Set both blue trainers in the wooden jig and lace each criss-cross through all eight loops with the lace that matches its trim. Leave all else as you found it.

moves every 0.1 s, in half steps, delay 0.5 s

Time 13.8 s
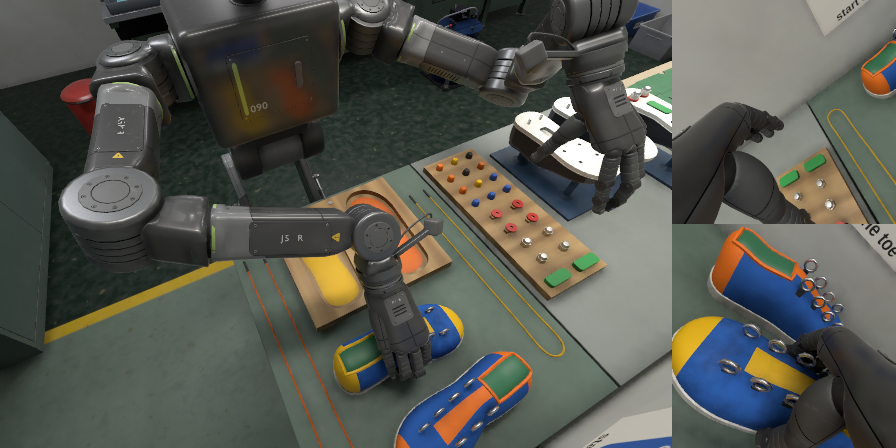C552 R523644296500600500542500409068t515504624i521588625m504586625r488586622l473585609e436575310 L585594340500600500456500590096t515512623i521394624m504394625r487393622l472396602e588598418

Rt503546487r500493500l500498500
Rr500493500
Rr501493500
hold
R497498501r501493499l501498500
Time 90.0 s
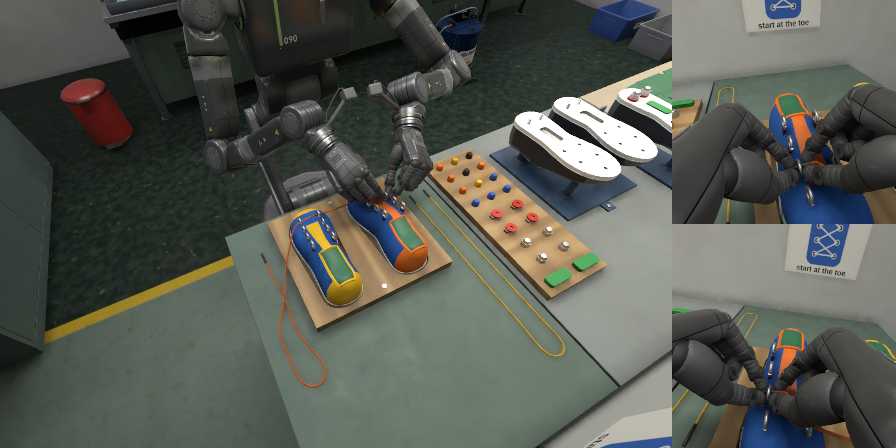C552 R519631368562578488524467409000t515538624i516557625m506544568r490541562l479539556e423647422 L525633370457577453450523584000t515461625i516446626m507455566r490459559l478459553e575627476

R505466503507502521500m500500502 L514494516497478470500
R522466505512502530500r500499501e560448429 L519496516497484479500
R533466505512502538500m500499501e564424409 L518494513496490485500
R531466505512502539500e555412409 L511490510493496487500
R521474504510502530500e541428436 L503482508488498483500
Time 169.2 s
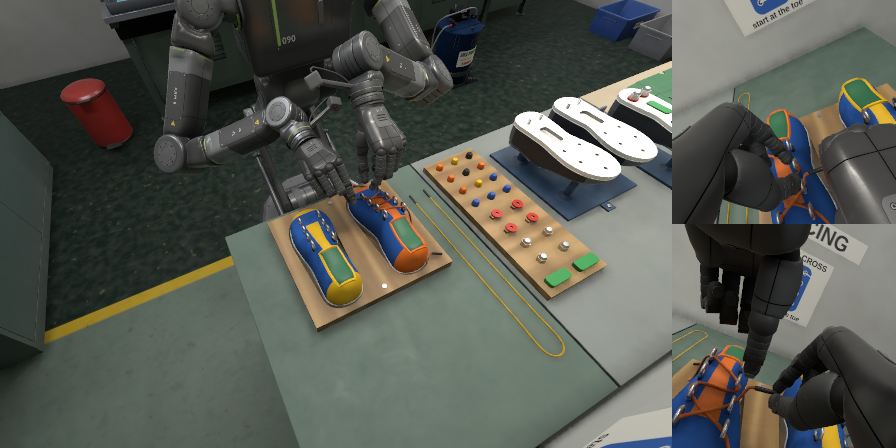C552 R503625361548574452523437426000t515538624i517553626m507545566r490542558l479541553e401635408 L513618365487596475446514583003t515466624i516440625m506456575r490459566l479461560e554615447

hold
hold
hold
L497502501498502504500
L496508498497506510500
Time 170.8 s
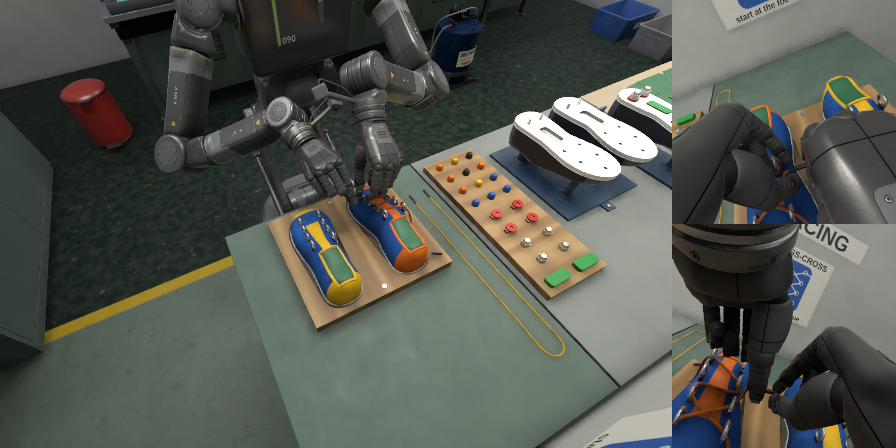C552 R504625360548574452523437426000t515538624i517553626m507545566r490542558l479541553e401635408 L510625363477594473449512585003t515466624i516440625m506456575r490459566l479461560e554620451

Lt500495500i500504500
Lt500495500i500504500
Lt500500499i500504500
Lt501497499i501503499m500500499
Lt501491497i501508497m501500497r500500498l500500498
Lr500500497
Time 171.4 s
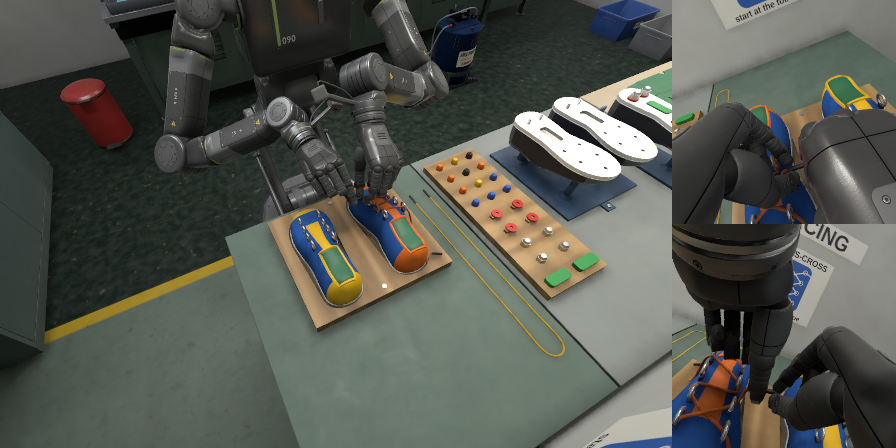C552 R504625360548574452523437426000t515538624i517553626m507545566r490542558l479541553e401635408 L510625362477594473449512585000t515463625i516443625m506456575r490459566l479461560e554621451

Lm500500497l501500497
Lm500500497r500500497
Lm500500497r500500497l501499497
Lm500500497
Lm500500497r500499498l500499498
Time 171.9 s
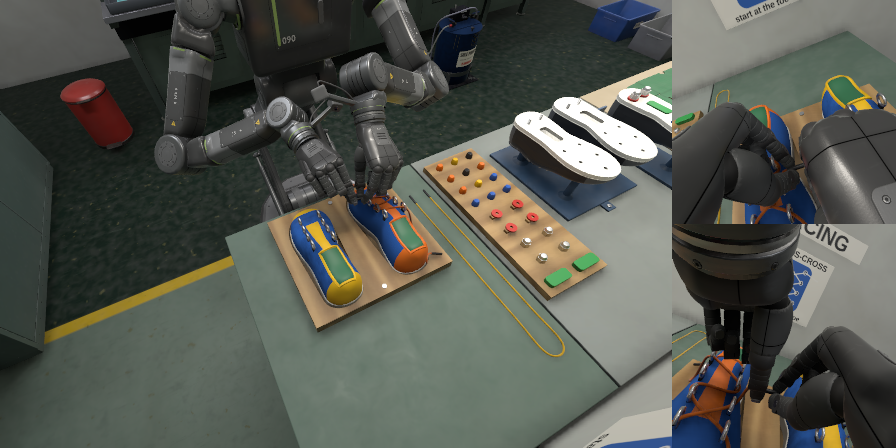C552 R504625360548574452523437426000t515538624i517554626m507545566r490542558l479541553e401635408 L510625362477594473449512585000t515461624i516445625m506456573r490459564l479461559e554621451

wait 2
R501498503501500498500t500504499i500497499 Lm500499499r500499498l500499499
R501498503501498498500t499500500i500499500
R498498504t500499500i500501500
R496494504499500502500t500498500i500501500
R489484508t501498500i500502500 L503498504
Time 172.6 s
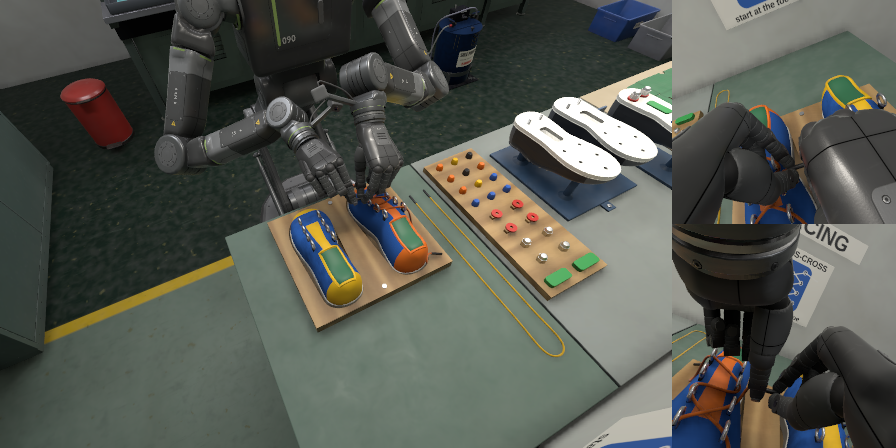C552 R504625360548574452523437426000t515538624i517554626m507545566r490542558l479541553e401635408 L510625362477594473449512585000t515461624i516445625m506456567r490459559l479460554e554621451

R484476510t501497500i500503500 L506496505
R486478511498498499500t500497500i499505500m500499503r500500502l500500502 L520492510497498496500e518494504
R496484509499494497500m500498504r500499505l500500503 L533486514496496494500
R508492506500490496500m500500503 L548482520497496492500
R518496504498488495500m500500502r500499505 L555482521498496490500
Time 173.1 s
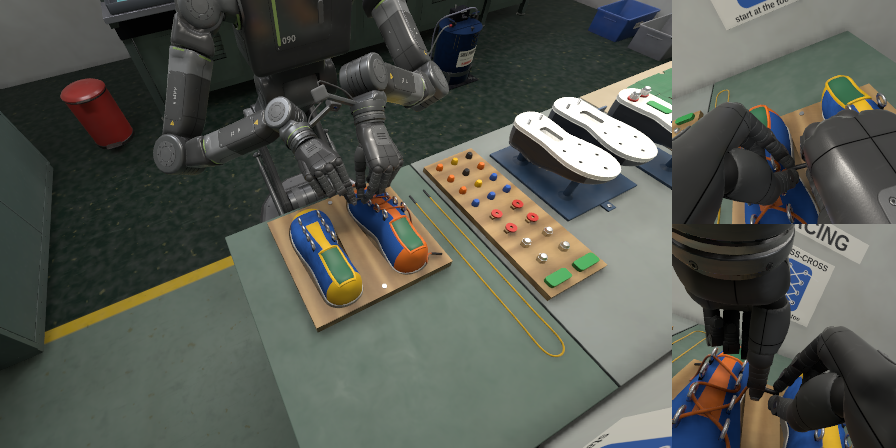C552 R503624361548574453523438425000t515536625i516556626m507545566r490542558l479541553e401634408 L510625363477594473449512585000t515461624i516445625m506455566r490458558l478459553e554621451

R521500504498488495500i500500499m500500502r500500502l500500502 L555482521498494490500
R521500504499488493500m500500502r500500502 L550482521497494492500
R519500503499488493500m500500502 L546482519497496492500
R519500503498488495500m500500502l501498502 L545486518497496492500
R521500504498486495500 L541490516497496492500
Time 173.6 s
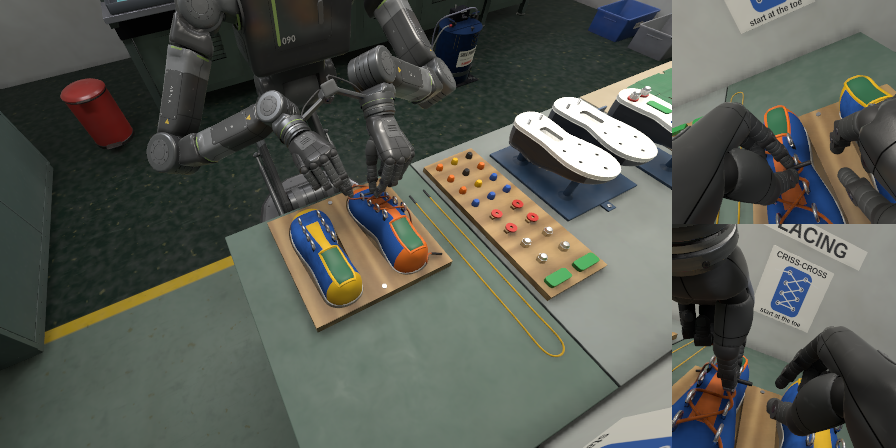C552 R503621362553572455526436427004t515533625i515560626m507544570r490541564l478541556e398633408 L519623366483594471447517583000t515461624i516445625m506455566r490458558l478459553e560619454

R522498504499486493500m500500502l500499501 L533500514496496494500
R523500503499484493500 L516518508e513504518
R525500504499484493500 L502536501
R523500503497484492500 L496540496501500498500
R522500504499486493500 L496536494
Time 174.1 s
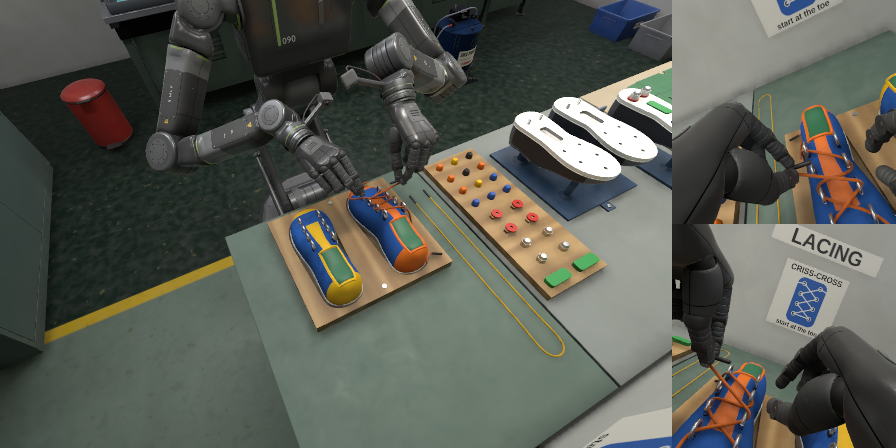C552 R508622363561569461530434431004t515533625i516560625m507544573r490540566l479539559e397632407 L531619370491594468445522581000t515461624i516445625m506455566r490458558l478459553e567619458

R516498504498490495500 L501524489500500500500
R510498503499494497500 L505514485498502504500
R505498503499496497500 L504508487493506514500
L499506493489508526500
L497506496486510533500
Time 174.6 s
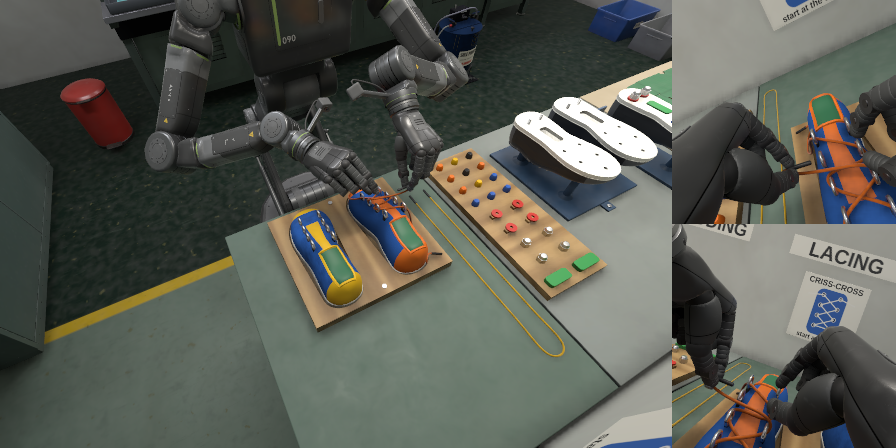C552 R514622364570565469535432436004t515533625i516560625m507544575r491540566l478539559e398632407 L533627369494594467445524580000t515461624i516445625m506455566r490458558l478459553e568621462

L495504497485512535500
L493502496486514538500
L493500496486514538500
L495500497489512530500
L496500500491508522500e509506518
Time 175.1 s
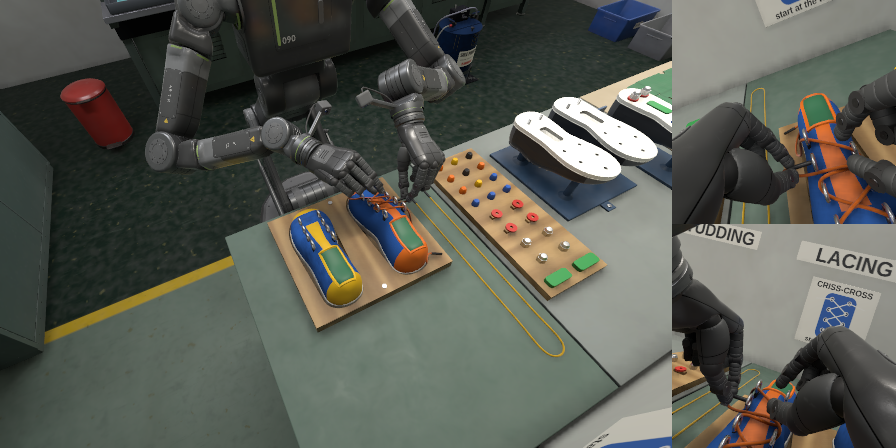C552 R516622364572563471536430438004t515533625i516560625m507544575r491540566l478539559e398632406 L533630366478590462446521581000t515461624i516445625m506455566r490458558l478459553e568625466

hold
L499498502498502504500
hold
hold
L499498502
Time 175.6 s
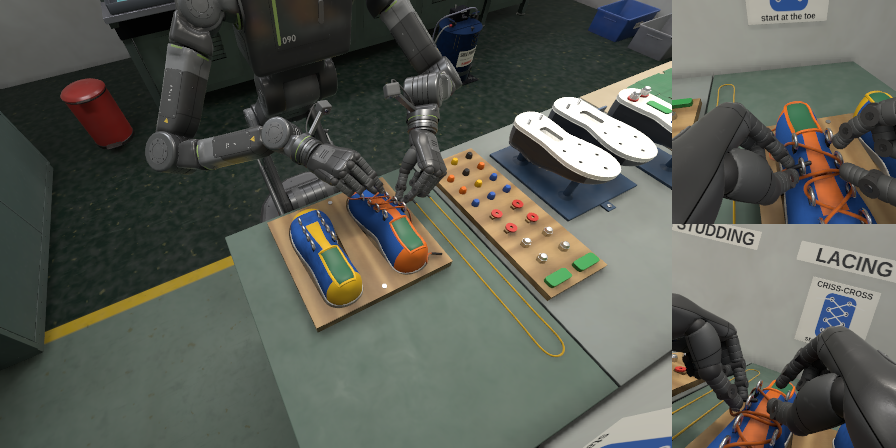C552 R516622364572563471536431438004t515533625i516560625m507544575r491540566l478539559e398632406 L530630365450576457450515585000t515461624i516445625m506455566r490458558l478459553e570629474

hold
hold
L497500501
hold
hold
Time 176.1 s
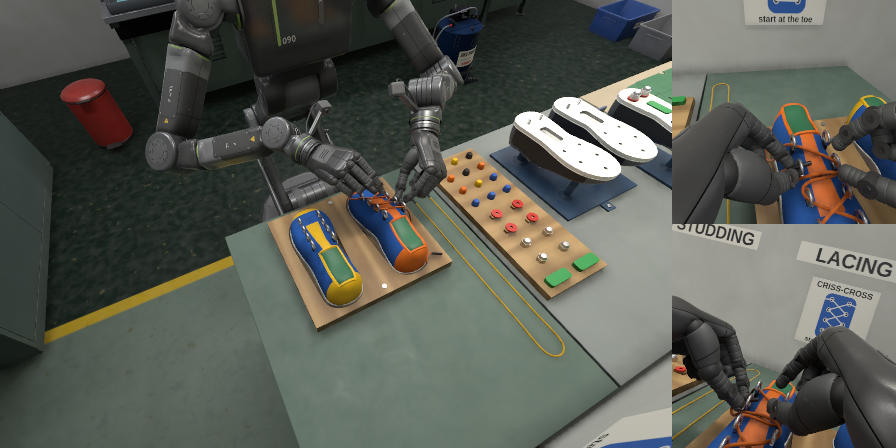C552 R516622364572563471536430438004t515533625i516560625m507544575r491540566l478539559e398632406 L530630365449574457450514585000t515461624i516445625m506455566r490458558l478459553e570629474

hold
R502498501504502504500 L499498502498502504500
R505500498510504507500e509484482 L499498502495502506500
R512502499519508512500
R517506497527510513500
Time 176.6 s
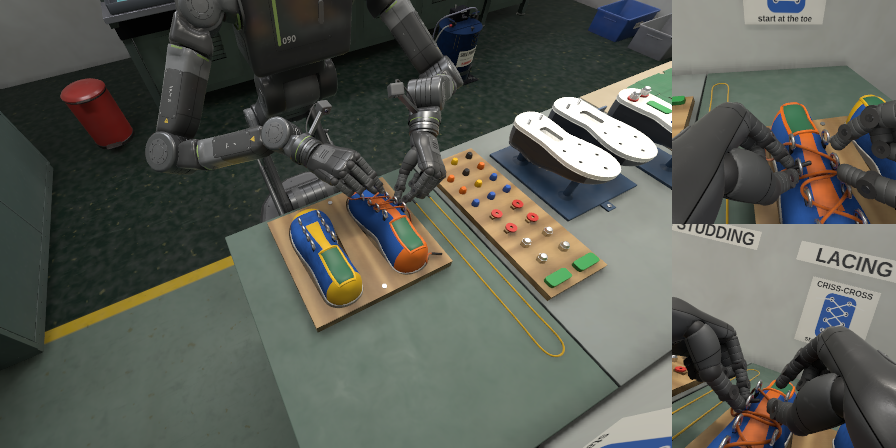C552 R516622364572563471536431438004t515533625i516560625m507544575r491540566l478539559e398632406 L529630364449575457450515585000t515461624i516445625m506455566r490458558l478459553e570629474

R519508498529512517500
R518510496530512517500
R518508496528512516500
R518508496524510514500
R516508499517508511500
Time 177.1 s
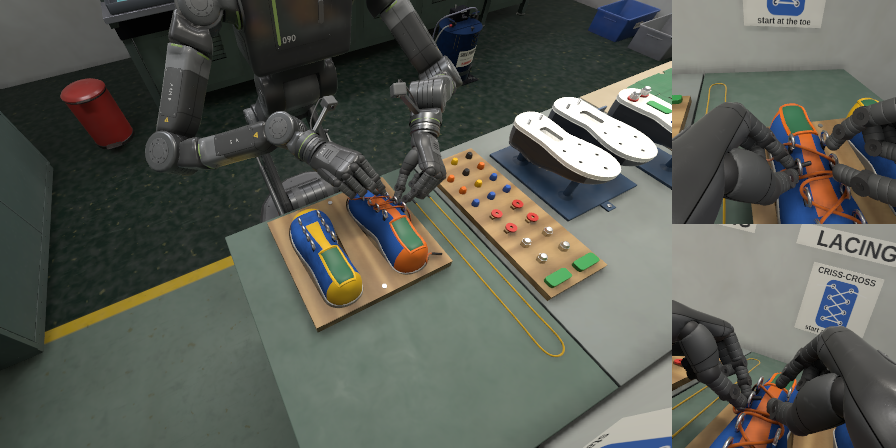C552 R518623363566571476537441428004t515533625i516560625m507544575r491540566l478539559e402629402 L529630364446572456450515586000t514461624i516445625m506455566r490458558l478459553e570630475

R513508500508504506500
R511506501
R504504500500500500500
R502500501
hold
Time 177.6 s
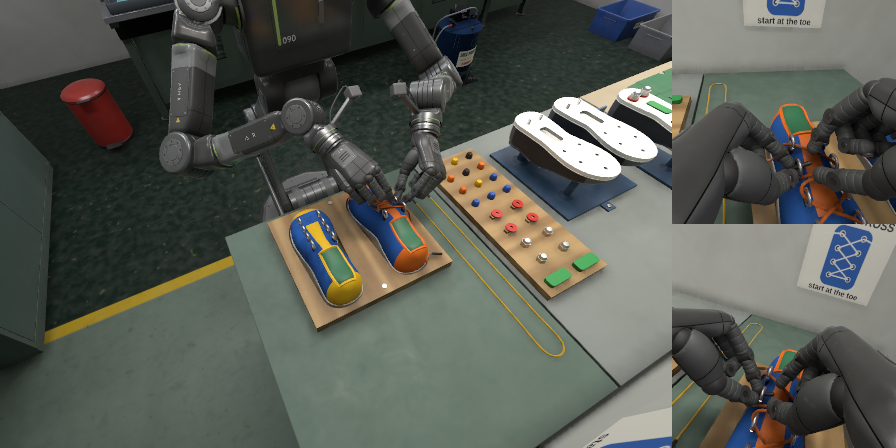C552 R522627362554583488536464414004t515533625i516560625m507544575r491540566l478539559e413626397 L529630364446572456450515586000t515461624i516445625m506455566r490458558l478459553e570630475

hold
hold
hold
Rt500501500
hold
hold
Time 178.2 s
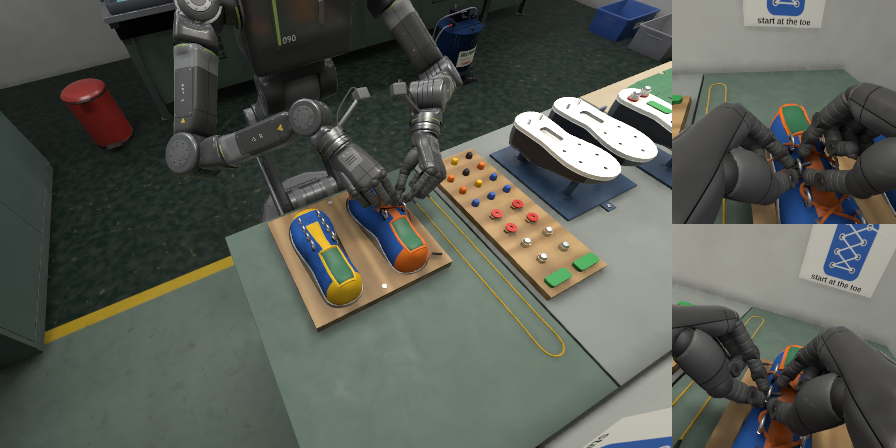C552 R524628362554583488536465413004t515533625i516560625m507544575r491540566l478539559e415626397 L529630364446572456451515586000t514461624i516445625m506455566r490458558l478459553e570630475

Rt500506500i500496501
hold
Rt500506500i501494500
Rt500507500i501492499
Rt501501500i501493499
Rt501507498m500500499
R499498502t502512496i502490497m500500497r500500498l501500498
Rt501510497i501493498r500500497
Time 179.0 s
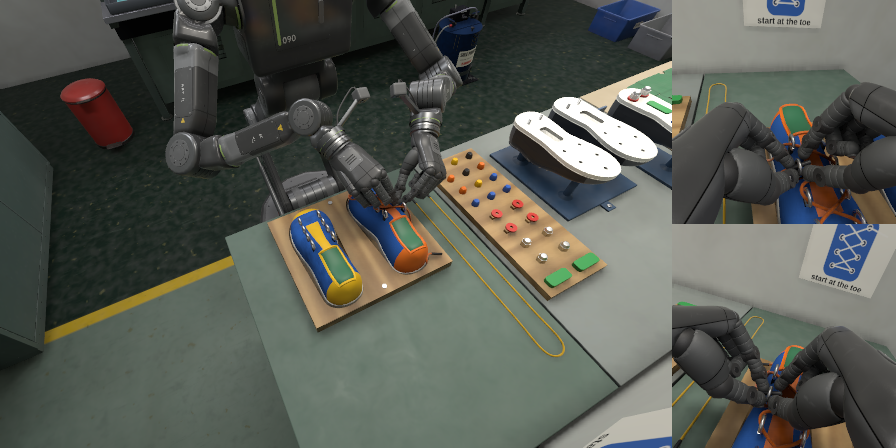C552 R524628362554584488536465413000t514537625i516556626m507544575r491540566l478539559e415626397 L529630364446572456450515586000t515461624i516445625m506455566r490458558l478459553e570630475

Ri501494498m500500497l501500497
Rm500500497r499500497
Rm500500497l500501498
Lt501492498i501507498
Lt501494498i501505498m500501501r500500501l500500501
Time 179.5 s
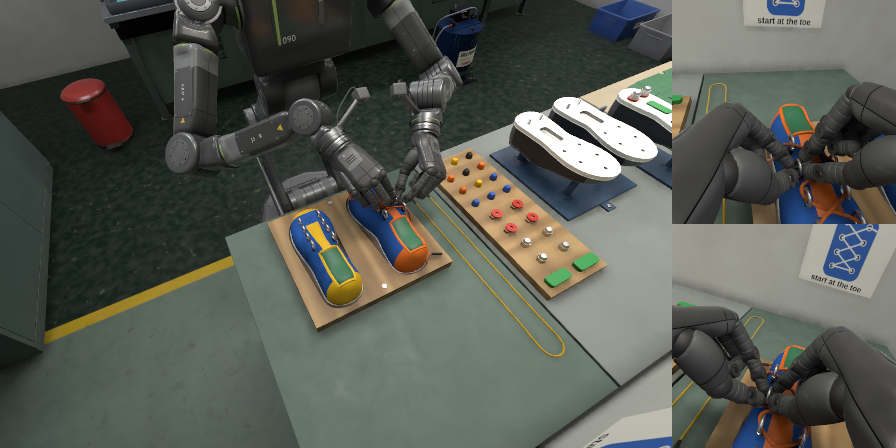C552 R523628362554583488536465413000t514538625i517553626m507544572r491540564l479539558e415626397 L529630364446572456451515586000t515461624i516445625m506455566r490458558l478459553e570630475

L499498502501500498500t501500499i500500499m500500502r500500502
Lt501505500i500496500m500502505r500502507l501502504
L501496503500500500500t500506500i499495500m500500504l500501503
L507488508t500505500i499495500
L517480515499500502500i499498500m500500502r500500502l500500502
